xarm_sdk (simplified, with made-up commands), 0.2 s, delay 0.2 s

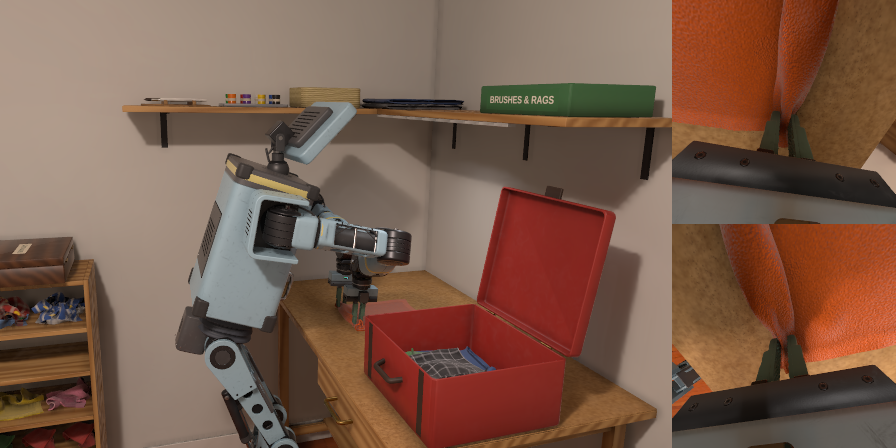R 354 25 25, -9 -1 -100, 100 -1 -9, 11. L 349 204 24, -9 0 -100, -100 0 9, 13. Base. Camera -250 -1782 767, 27 94 -21, 96 -27 2
right.set_servo_cartesian([354.4, 24.6, 24.9, -174.9, 0.6, 89.4])
right.set_gripper_position(88)
left.set_servo_cartesian([348.8, 203.6, 24.0, 174.6, -0.2, -90.2])
left.set_gripper_position(97)
base.move(0.0, 0.0, 0.0)

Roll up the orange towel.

right.set_servo_cartesian([354.7, 23.6, 26.9, -173.1, 0.4, 89.4])
right.set_gripper_position(84)
left.set_servo_cartesian([350.0, 203.6, 25.7, 172.3, -0.5, -90.2])
left.set_gripper_position(85)
base.move(-0.2, 0.0, 0.0)
